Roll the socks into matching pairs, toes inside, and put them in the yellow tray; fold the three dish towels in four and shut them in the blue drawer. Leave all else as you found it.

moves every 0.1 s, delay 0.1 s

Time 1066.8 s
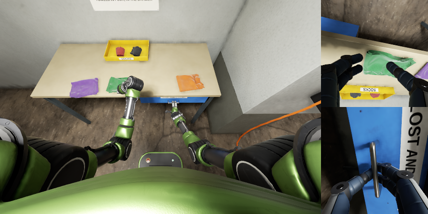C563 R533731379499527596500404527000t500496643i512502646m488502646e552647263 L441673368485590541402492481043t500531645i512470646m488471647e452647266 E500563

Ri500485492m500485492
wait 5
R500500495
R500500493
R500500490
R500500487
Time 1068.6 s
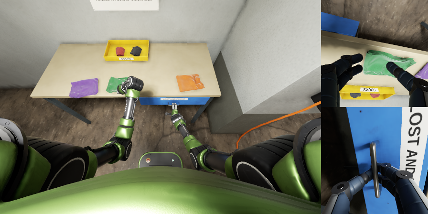C563 R530735376498527596499404527000t500496643i512502646m488502646e553652261 L439676370485590541402492480043t500531645i512470646m488471647e451650268 E500563

R500500479
R500500480
R500500481
R500500484
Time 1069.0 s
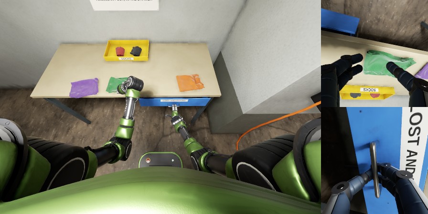C563 R530735373498527596500404527000t500496643i512502646m488502646e554652257 L439676370485590541402492480043t500531645i512470646m488471647e451650268 E500563

R500500486
Rt500516492i500484491
hold
hold
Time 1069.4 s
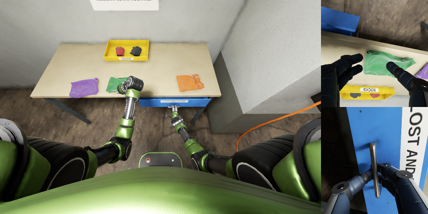C563 R530735371498527596500404527000t500496643i512502646m488502646e554653255 L439676370485590541402492480043t500531645i512470646m488471647e451650268 E500563

Rt500516491m500483490
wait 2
R500500489
R500500485
R500500480i500483490m500482490
R500500476
R500500472
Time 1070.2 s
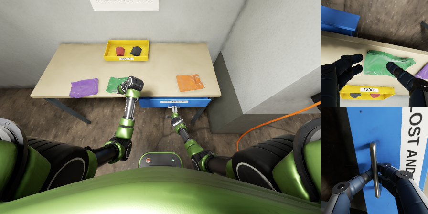C563 R530735370498527596499404527000t500496643i512502646m488502646e555653254 L439676370485590541402492480043t500531645i512470646m488471647e451650268 E500563

R501500470
R500500469
R500500469
R500500469
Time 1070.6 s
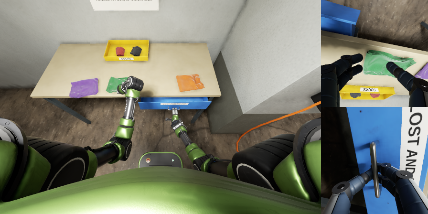C563 R531735364498527596500404527000t500496643i512502646m488502646e557653248 L439676370485590541402492480043t500531645i512470646m488471647e451650268 E500563

R501500469
R501500468
R500500468
R500500468
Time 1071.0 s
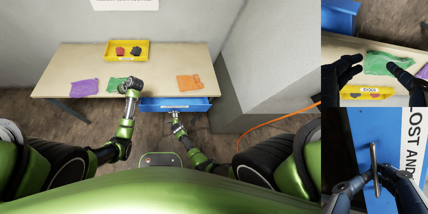C563 R531735357498527596500404527000t500496643i512502646m488502646e559653243 L439676370485590541402492480043t500531645i512470646m488471647e450650269 E500563

R501500468t500515492i500482490
R501500469
R501500469
R501500469
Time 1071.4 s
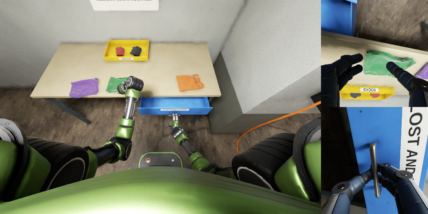C563 R531735350498527596500404527000t500496643i512502646m488502646e562652237 L439676370485590541402492480043t500531645i512470646m488471647e450650269 E500563

R500500469
R501500468
R501500468
R501500469
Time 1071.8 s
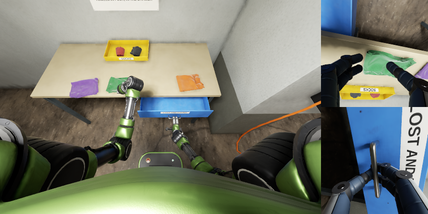C563 R531735342498527596500404527000t500496644i512502646m488502646e566651232 L439676370485590541402492480043t500531645i512470646m488471647e451650269 E500563

R501500469
R501500470
R501500471
R501500475
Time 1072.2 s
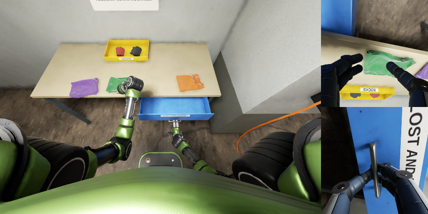C563 R531735336498527596500404527000t500496644i512502646m488502646e569650229 L439676371485590541402492480043t500531645i512470646m488471647e451650269 E500563

R501500478
hold
Rm500481489
hold
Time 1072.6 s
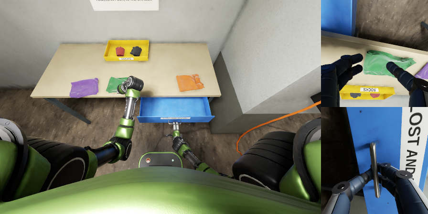C563 R531735332498527596500404527000t500496643i512502646m488502646e571650227 L439676371485590541402492480043t500531645i512470646m488471647e450650269 E500563

hold
R501500489
R501500487
R501500483
R501500480
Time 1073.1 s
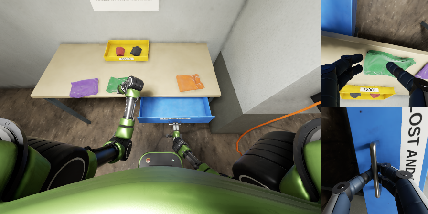C563 R531735331498527596500404527000t500496644i512502646m488502646e572649227 L439676371485590541402492480043t500531645i512470646m488471647e450650269 E500563

R501500478
R501500476
R500500476t500514493i500481489
R501500475
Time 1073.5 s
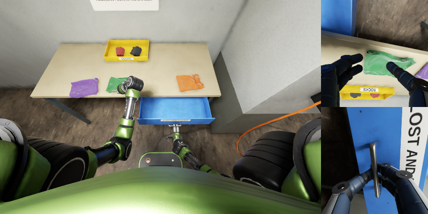C563 R531735327498527596500404527000t500496644i512502646m488502646e575649226 L439676371485590541402492480043t500531645i512470646m488471647e450650269 E500563

R501500475
R501500475
R501500475
R501500476
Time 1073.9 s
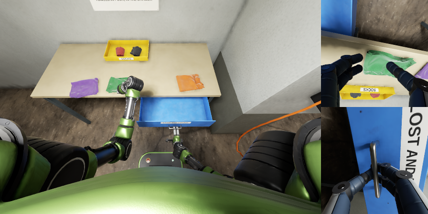C563 R531735322498527596500404527000t500496644i512502646m488502646e579648225 L439676371485590541402492480043t500531645i512470646m488471647e450650269 E500563

R501500476
R501500476
R501500476
R501500476
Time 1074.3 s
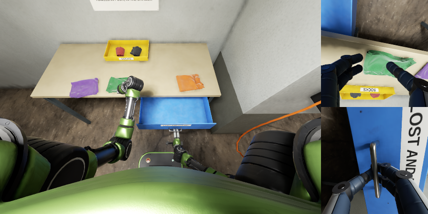C563 R531735316498527596500404527000t500496644i512502646m488502646e584647226 L439676371485590541402492480043t500531645i512470646m488471647e450650269 E500563

R501500477
R501500479
R501500481
R501500484
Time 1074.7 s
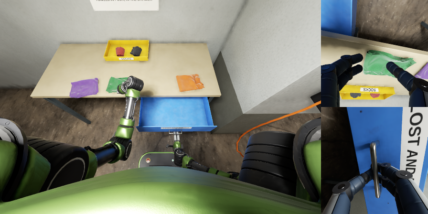C563 R532735311498527596499404527000t500496644i512502646m488502646e588646229 L439676371485590541402492480043t500531645i512470646m488471647e450650269 E500563

Rt500513493i500481488m500480488
hold
hold
hold
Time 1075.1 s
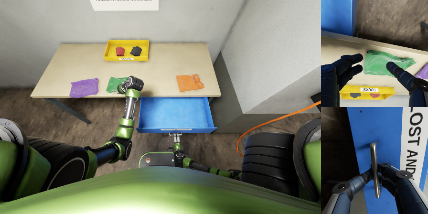C563 R532735309498527596500404527000t500496644i512502646m488502646e591645232 L439676371485590541402492480043t500531645i512470646m488471647e450650269 E500563

R501500491
R501500489
R501500486
R500500484
R500500482
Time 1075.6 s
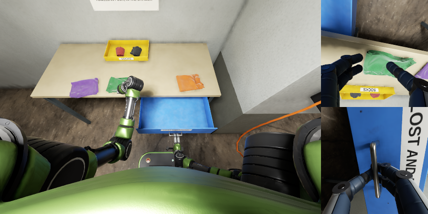C563 R532735307498527596499404527000t500496644i512502646m488502646e592645233 L439676371485590541402492480043t500531645i512470646m488471647e450650269 E500563

R501500481
R501500483
R501500485
hold
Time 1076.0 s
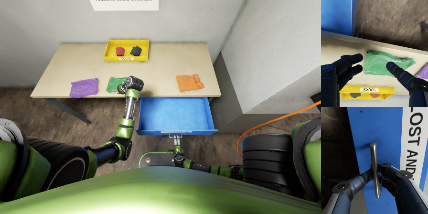C563 R532735303498527596499404527000t500496644i512502646m488502646e594645238 L439676371485590541402492480043t500531645i512470646m488471647e450650269 E500563

hold
hold
Rt500512494i500480488
hold
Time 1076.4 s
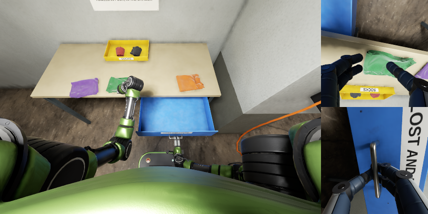C563 R532735302498527596499404527000t500496644i512502646m488502646e595645240 L439676371485590541402492480043t500531645i512470646m488471647e451650269 E500563

hold
R500500492
R500500490
R500500487
R500500484
R500500483
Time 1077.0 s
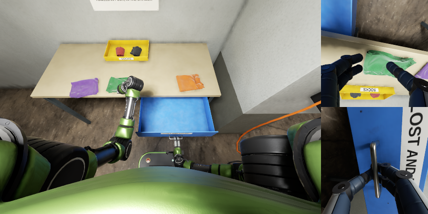C563 R532735301498527596499404527000t500496644i512502646m488502646e596645242 L439676371485590541402492480043t500531645i512470646m488471647e450650269 E500563

R501500482
R501500484
R501500485
Rm500479487
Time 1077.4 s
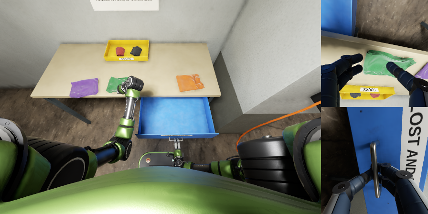C563 R532735297498527596499404527000t500496644i512502646m488502646e596644248 L439676371485590541402492480043t500531645i512470646m488471647e450650269 E500563

hold
hold
hold
hold
B496500500
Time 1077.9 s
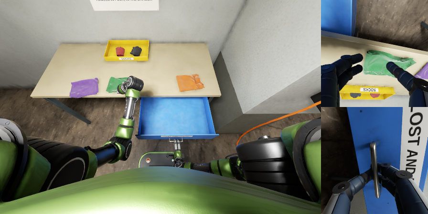C563 R532735296498527596499404527000t500496644i512502646m488502646e596644250 L439676371485590541402492480043t500531645i512470646m488471647e451650269 E500563

B488500500
Rt500518489i500484491m500484491 B480500500
B481500500
R500498493501500500500t500517489i500480489m500480489 B504500500
